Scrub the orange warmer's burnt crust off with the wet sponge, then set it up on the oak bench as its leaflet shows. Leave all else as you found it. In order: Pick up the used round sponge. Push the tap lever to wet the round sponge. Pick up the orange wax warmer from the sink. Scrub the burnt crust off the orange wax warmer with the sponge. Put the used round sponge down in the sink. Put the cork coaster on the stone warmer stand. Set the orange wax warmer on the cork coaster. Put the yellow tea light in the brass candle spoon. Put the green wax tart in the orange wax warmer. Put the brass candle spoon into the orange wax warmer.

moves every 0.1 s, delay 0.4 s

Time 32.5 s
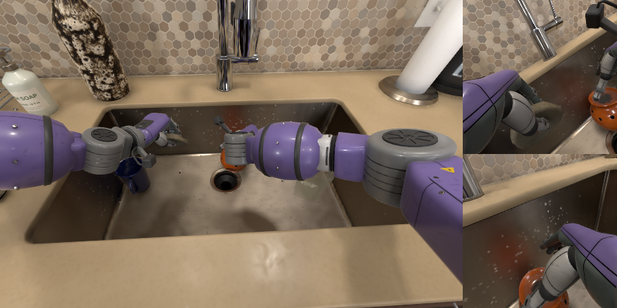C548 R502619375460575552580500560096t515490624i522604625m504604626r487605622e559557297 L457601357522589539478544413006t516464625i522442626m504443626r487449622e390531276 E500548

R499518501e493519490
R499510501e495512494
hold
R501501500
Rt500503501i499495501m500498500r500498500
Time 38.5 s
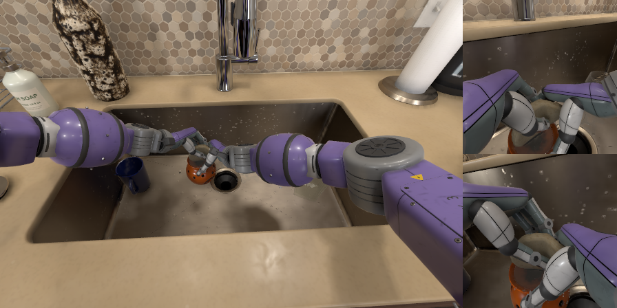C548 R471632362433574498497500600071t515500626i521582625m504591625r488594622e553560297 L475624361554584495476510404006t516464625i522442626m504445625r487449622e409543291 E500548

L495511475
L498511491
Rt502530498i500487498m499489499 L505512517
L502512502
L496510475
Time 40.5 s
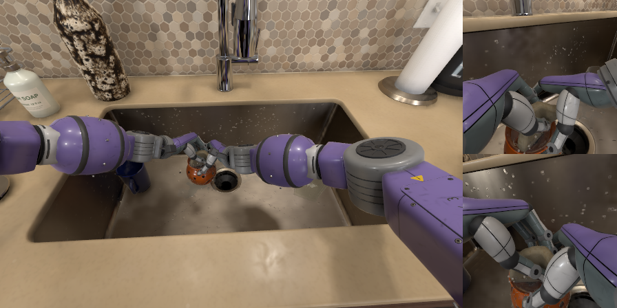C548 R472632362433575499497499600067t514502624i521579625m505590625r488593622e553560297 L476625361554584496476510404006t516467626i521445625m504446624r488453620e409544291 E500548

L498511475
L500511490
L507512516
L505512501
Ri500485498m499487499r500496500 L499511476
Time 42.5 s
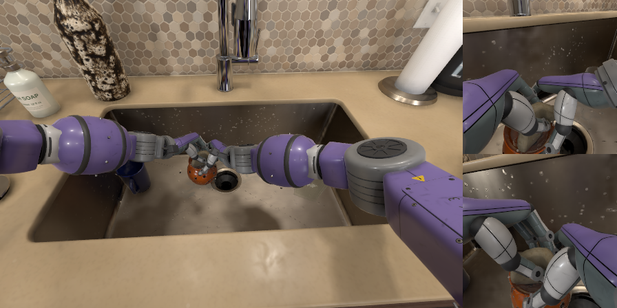C548 R472632363433575499497499600067t513501624i520578625m505589625r488592621e554560296 L477625361554584496476510403005t515467626i521446625m504447624r488453620e410544291 E500548

L500511475
L503511490
L511512519
Rt503533497r500495501 L513512523
L508510511
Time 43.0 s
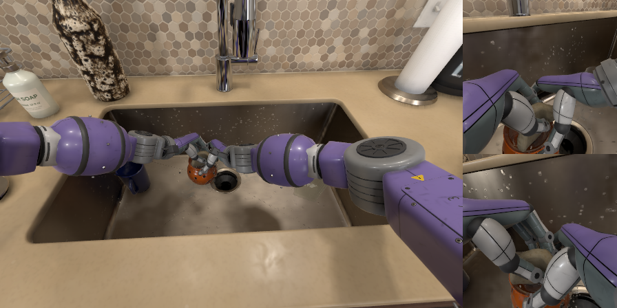C548 R472632362434575499497499600067t513501624i520578625m505589625r488591621e554561296 L476625358553584497477511403005t515463625i521442626m504443625r487449622e407545289 E500548

Lr499495503
Rm500486498r500496500
hold
L501511486
L496511465
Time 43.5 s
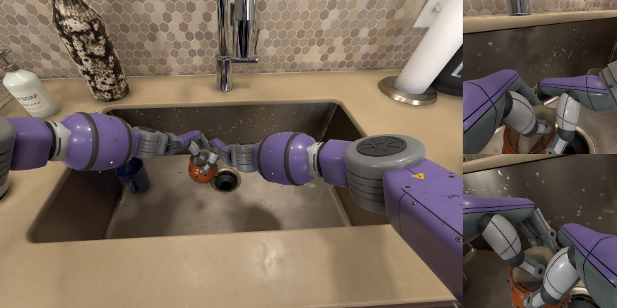C548 R473632364434575499498499600067t514503624i520580625m504590626r488592622e554560297 L478626364554584495476510403005t515469626i521449624m504450623r488455619e414545294 E500548

L499511475m500497502
Rt504532498i500484498m500485499r499495501 L509512509
L510513510
L501512480
L499511479
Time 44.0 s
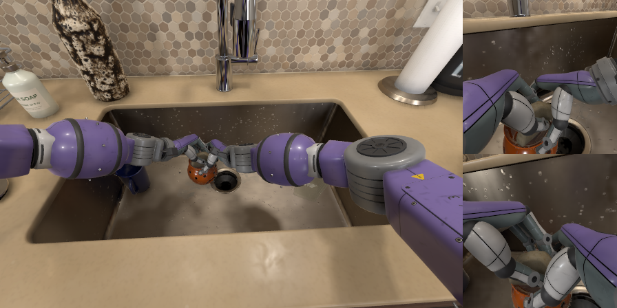C548 R472632362434575499497499600066t513503624i520579625m505589625r488592621e554561297 L476625358554584497477511403005t515462625i521441626m504443626r487448622e407545289 E500548

L508512508
L510513510
L501512481
L499512479
L508512509
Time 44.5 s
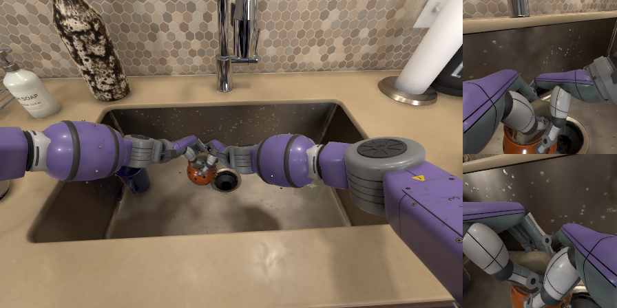C548 R473632363434575499497498600067t513502624i520578625m505588626r488591622e555561297 L477625360554584496476511403005t515465625i521444626m504445625r488451621e410545291 E500548

L510513510
L501512480
L499512479
L508512509
L509513510
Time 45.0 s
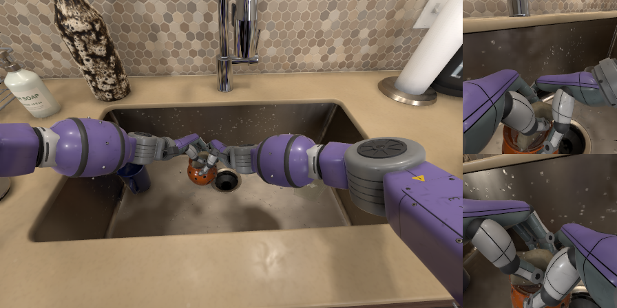C548 R473632363434575499497499600067t513501624i520578625m505588626r488591622e554560297 L478625361554584496476511403004t515466626i521446625m504447624r488453620e411545292 E500548

L501512480
L499512479
L508512509
L509513510
L501512481
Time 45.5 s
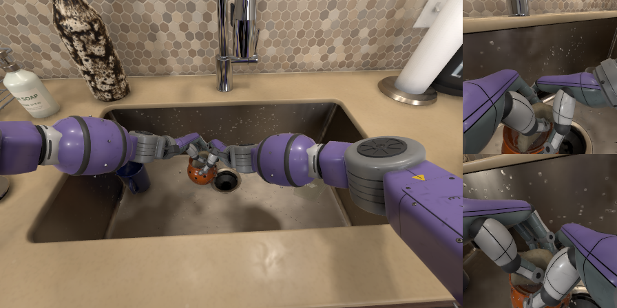C548 R472632362434575499497499600067t513501624i520578625m505588626r488591622e554560296 L477625360554584496476511403005t515465626i521445625m504446625r488452620e410545291 E500548

L499512479
L508513509
L509513510
L500512479
L499512479
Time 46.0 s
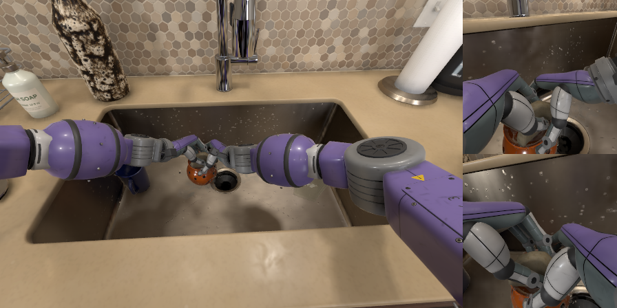C548 R472632362434575499497498600067t513501624i520577625m505588626r488591622e554561297 L476625357554584497477511403005t515461625i521440627m504442626r487448622e406545289 E500548

L507513509
L508513509
L500512480
L498512479
L507513509
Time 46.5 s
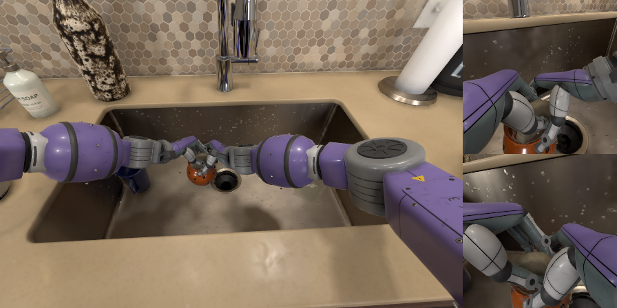C548 R472632362434575499497498600066t513501624i520577625m505588626r488590622e555561297 L477625359554584496476511404005t515464625i521443626m504445625r488451621e409545291 E500548

L508513509
L500513480
L498513480
L506513508
L507513509
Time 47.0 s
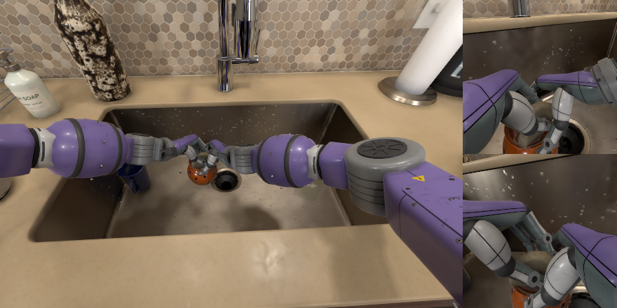C548 R472632363434575499497499600066t512502624i520578625m505588626r488591622e554560297 L477625360554584495476510404008t517468626i521444626m504446625r488451621e409544291 E500548

L499513479
L498512478
L506513508
L507513509
L499512480
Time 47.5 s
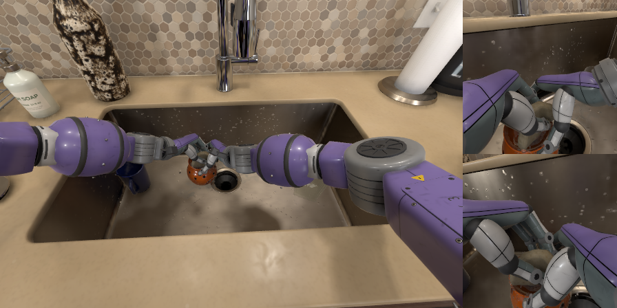C548 R472632362434575499497499600066t514501624i520577625m505588626r488591622e554561296 L476625357554584497476511403005t515462625i521441626m504444626r487449622e406545289 E500548

L497512478
L506513508
L507513509
L499512480
L497512478
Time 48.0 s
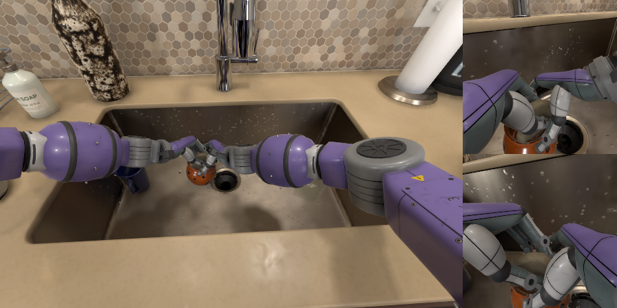C548 R471632362434575499497498600066t514501624i520577625m505588626r488590622e554561296 L475625356554584497477512403005t516460624i521439627m504442626r487447622e405545288 E500548

L505513508
L507513509
L499512479
L497512478
L506513508
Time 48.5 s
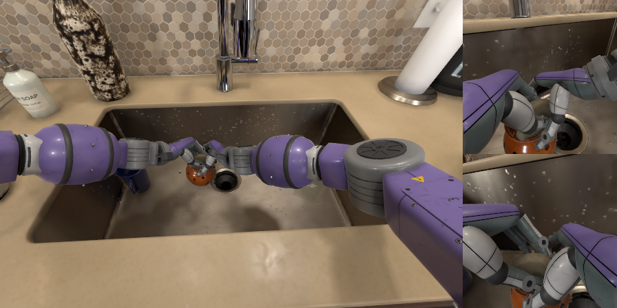C548 R472632362434575499497498600066t514501624i520577625m505588626r488590622e554561297 L476625358554584497476511404005t516463625i521442626m504444625r488450621e408545290 E500548

L507513509
L499512480
L497512479
L505513508
L507513509
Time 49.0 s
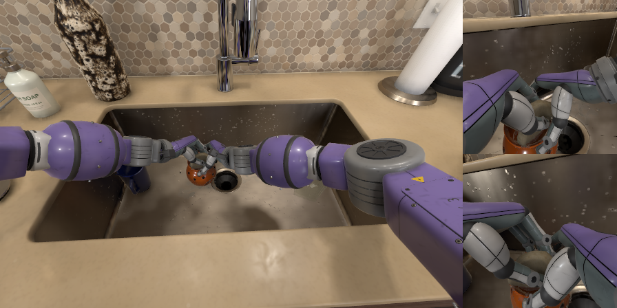C548 R472632362434575499497498600066t514501624i520577625m505588626r488590622e554561296 L476625359554584496476511404004t516464625i521443626m504446625r488452620e408544290 E500548

L499512480
L497512479
L505513508
L511513523
L508511515
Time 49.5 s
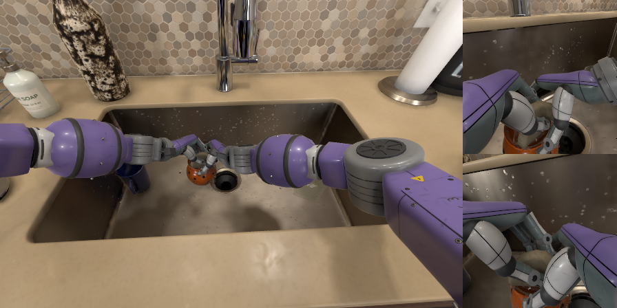C548 R471632362434575499497499600066t514501624i520577625m505588626r488590622e553561296 L475625358554584496476511404005t516464625i521443626m504445625r488451621e408544290 E500548

hold
hold
hold
L497511477
L493511461
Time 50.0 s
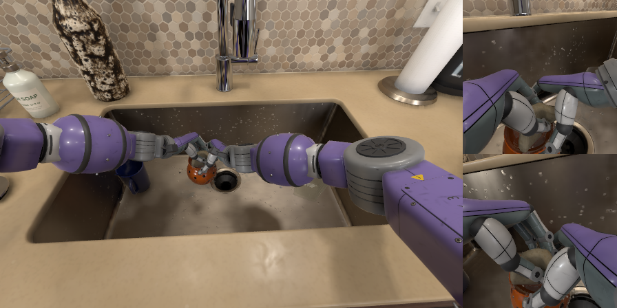C548 R472632363434575499497499600066t514502624i520578625m505588626r488591622e554560297 L477626361554584495476510404005t516467626i521446625m504448624r488454619e411544292 E500548

L499511484
L507513514
L504513500r500502499
L497512474
L500512488
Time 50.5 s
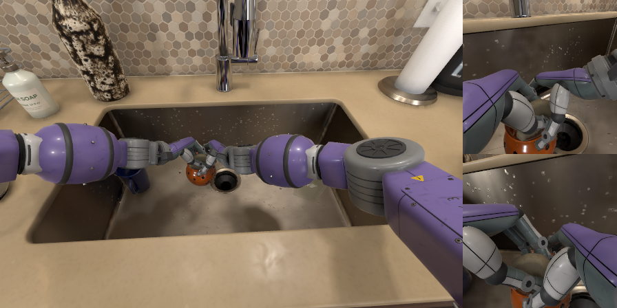C548 R471632362434575499497498600066t514501624i520577625m505587626r488590622e554561297 L475625356554584497477512403005t516460624i521439627m504442626r487447622e405545288 E500548

L507513514r501501500
L504513499
L497511474r500498501
L500511488
L508513514r500501499
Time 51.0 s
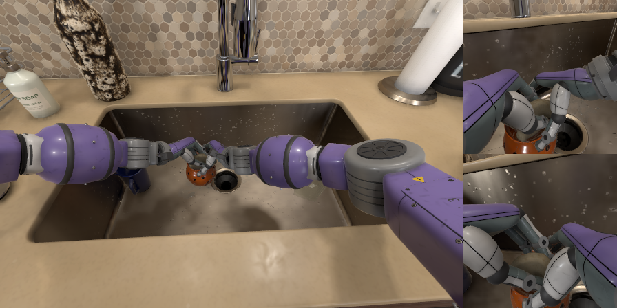C548 R472632362434575499497498600066t514501624i520577625m505588626r488590622e554561297 L476626358554584496476511404005t516464625i521443626m504445625r488450620e408545290 E500548

L505513500
L497511475
L499511488r499497501
L507512514
L505512500r500501500
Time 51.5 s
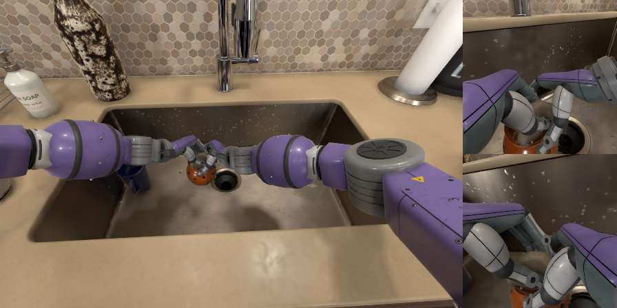C548 R472632362434575499497499600066t514501624i520577625m505588626r488590622e554561296 L475625358554584496476511403004t516463625i521443626m504445625r488449620e407544290 E500548

L497511474r500497502
L500511488
L508512514
L505512500r500501500
L497511475
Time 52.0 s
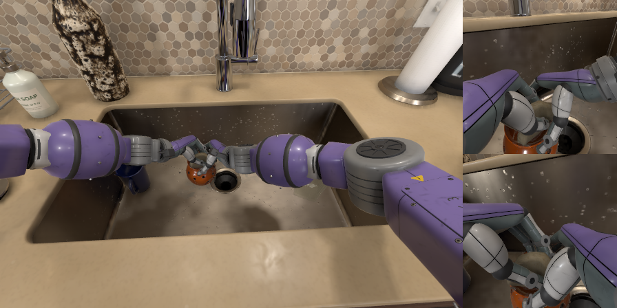C548 R471632362434575499497498600066t514501624i520577625m505587626r488590622e554561296 L474625355554584497477511403003t516458624i521438627m504441627r488444622e404545287 E500548

L500511489
L508512514
L505512500
L497511475
L500511489r499498501
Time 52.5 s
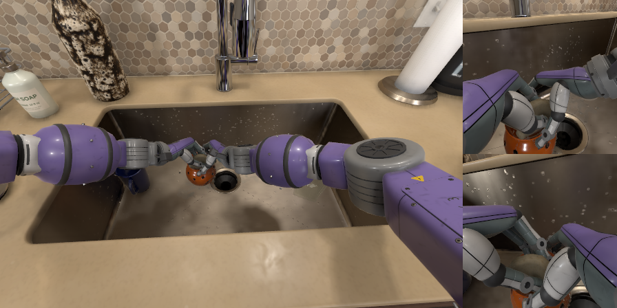C548 R472632362434575499497498600066t514501624i520577625m505587626r488590622e554561297 L475625356554584497477512403004t516459624i521438627m504441627r488443622e405545288 E500548

L507512514
L505512500r500501499
L497511475
L500511489
L508512514r500499500e521505514
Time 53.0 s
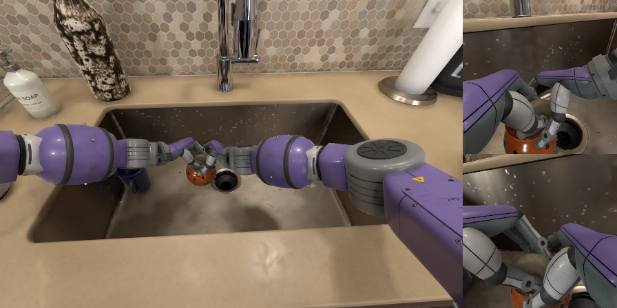C548 R472632362434575499497498600066t514501624i520577625m505588626r488590622e554561297 L476626358554584496476511404005t516463625i521442626m504444625r488447620e408544290 E500548

L505512500e506505503
L496509472
L494500475
L498492494r499500500
L493480510499501500500
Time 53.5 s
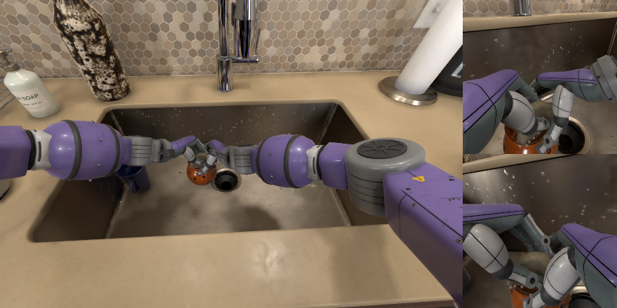C548 R472632362434575499497499600066t514501624i520577625m505588626r488591622e554560296 L475625358554584496476511403004t516463625i521442626m504444625r488445620e407544289 E500548

L484471517501501502500r500501500
L478472514505499507500
L481481507508498511500
L485487503510497513500r500501500
L488490501510497514500
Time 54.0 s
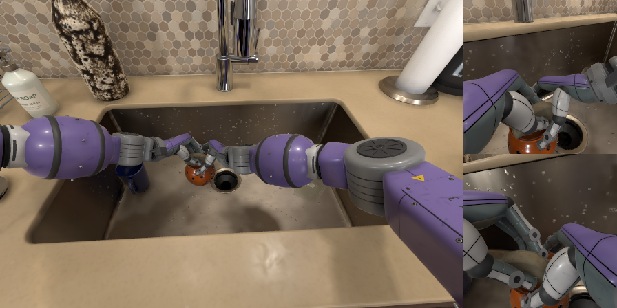C548 R471632362434575499497499600066t517501624i520577625m505587626r487590622e553560296 L470617357553585497476511404006t515463625i521441627m504442627r487441622e402536287 E500548

L489491500511497514500e490498491
L490492500511497513500e490502491
L491492500509497511500r500501500e493501494
L493494500507498509500
L497496501504499505500
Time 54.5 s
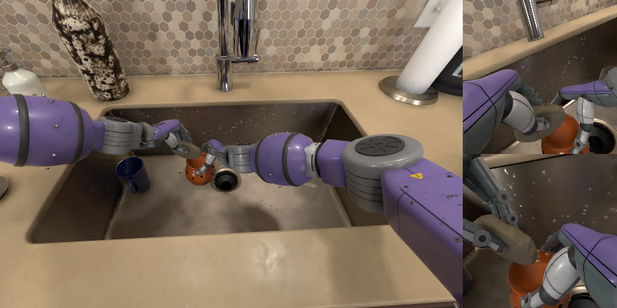C548 R471632362434575498497500600066t517501624i520578625m505587626r487590622e553560297 L462610359532594514477523405006t515464625i521442626m504443626r487441622e397530284 E500548

hold
hold
L499501500
hold
hold
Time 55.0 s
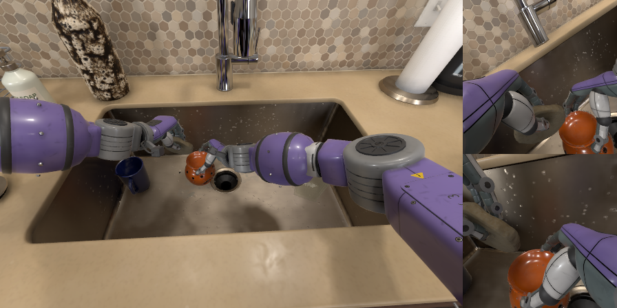C548 R471632362434575498497500600066t517501624i520578625m505587626r487590622e553560297 L458607360519595525476530407006t515464625i521442626m504443626r487442622e395530282 E500548

hold
hold
hold
hold
hold
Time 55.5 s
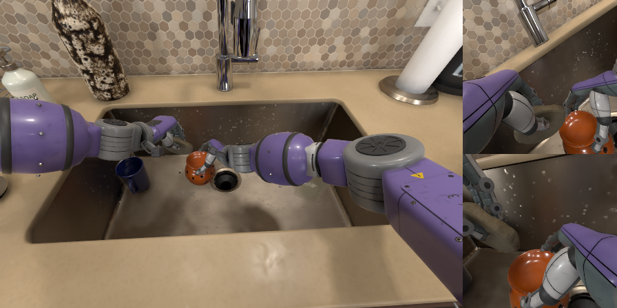C548 R471632362434575498497500600066t517501624i520578625m505587626r487590622e553560297 L458607360519595525476529407006t515464625i521442626m504443626r487442622e395530282 E500548

hold
hold
hold
R501499500 L500500500501499500500
R502487500 L499499500503496501500
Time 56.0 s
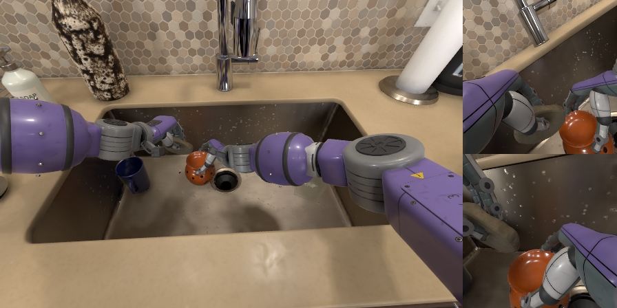C548 R471632362434575498497500600066t517501624i520578625m505587626r487590622e553560297 L458607360519595525476529407006t515464625i521442626m504443626r487442622e395530282 E500548

R506474500500502500500 L498498499505493501500
R520465496500505500500 L497496498507491500500
R536466492501509499500e546482495 L496496497508489500500
R545466491502511499500e550484490 L497496498507489500500
R546468490501511500500e548485486 L499498500506491500500
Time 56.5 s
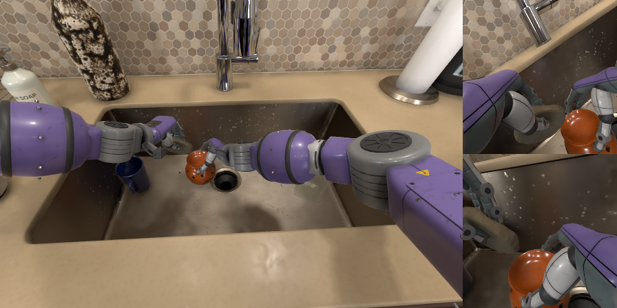C548 R472627362434575499498500600066t517502624i520578625m505587626r487590622e557556297 L458607359517594530481533407006t515464625i521442626m504443626r487442622e395532281 E500548

R547468490501511500500e546484484 L506509507504494501500
R546469490501511500500e542484482 L516520514502496502500
R546470488501512499500e539484480 L523529521500495503500
R545470485501512499500e536484478 L526532525500494503500r500501500
R544470481501513500500e535485475 L527535525500494504500
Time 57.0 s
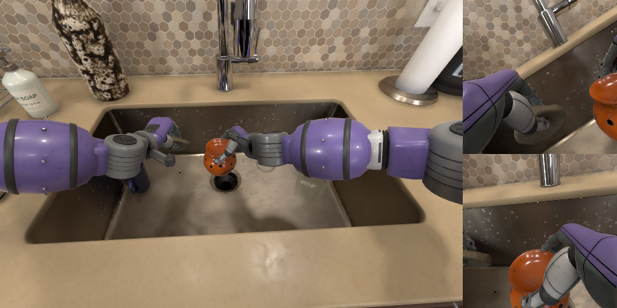C548 R494610358436576513517497599066t517502624i520578625m505587626r487590622e582548292 L457607361511590543496543410006t515464625i521442626m504443626r487442622e395538281 E500548

R544471476500514500500e534487472 L527535525500494504500
R541473473500514500500e530487472 L524529522500495503500
R539474472500514500500e528487471 L519523517501496503500
R534477474500513500500e522489474 L511514510
R527481480500510500500e516491479 L504505503
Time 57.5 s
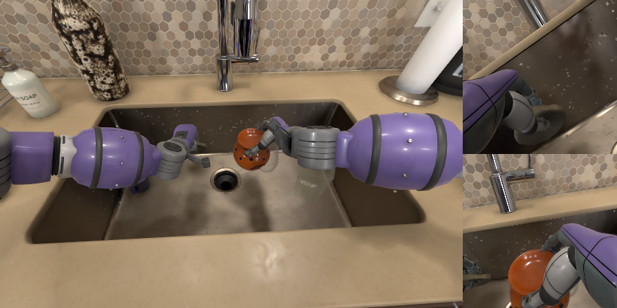C548 R516596350441576528537495593066t517502624i520578625m505587626r487590622e597542282 L468622372502590543502543410006t515464625i521442626m504443626r487443622e412548291 E500548

R515489489500506500500 L500500501500500500500
L499500500
Rt502533498r500496500
R500500500
hold
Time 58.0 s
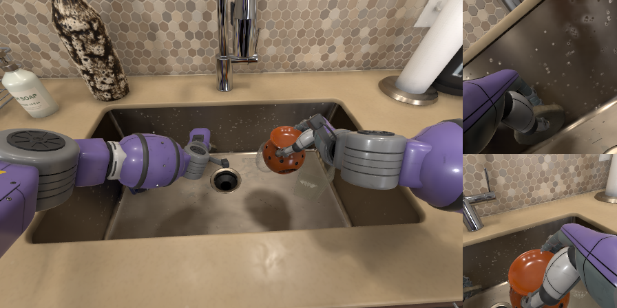C548 R534584338449576540557495582066t517502624i520578625m505587626r487590622e611536268 L475630378497590543505543410006t515464625i521442626m504443626r487443622e428556295 E500548

hold
hold
hold
hold
hold
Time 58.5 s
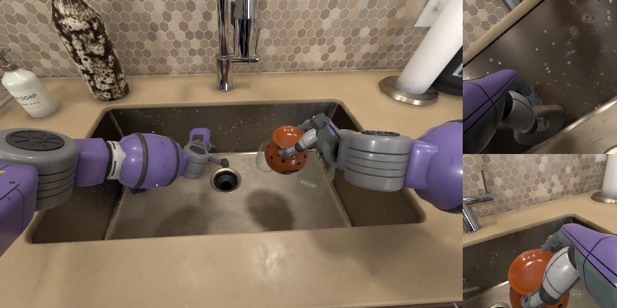C548 R534584338449576540557495582066t518502624i520578625m505587626r487589622e611536268 L475630378497590543505543410006t515464625i521442626m504443626r487443622e428556295 E500548

Rt500533497
hold
hold
hold
hold
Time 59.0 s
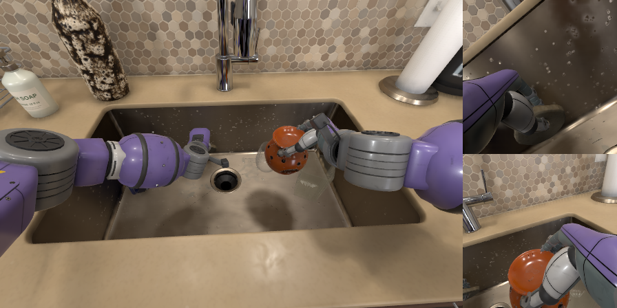C548 R534584338449576540557495582066t518502624i520578625m505587626r487589622e611536268 L475630378497590543505543410006t515464625i521442626m504443626r487443622e428556295 E500548

hold
hold
hold
Rt499532497i501483497
hold
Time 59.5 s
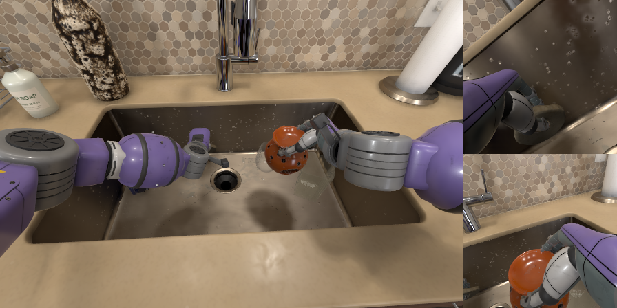C548 R534584338449576540557495582065t518503624i520579625m505588626r487589622e611536268 L475630378497590543505543410006t515464625i521442626m504443626r487443622e428556295 E500548

hold
hold
hold
hold
hold
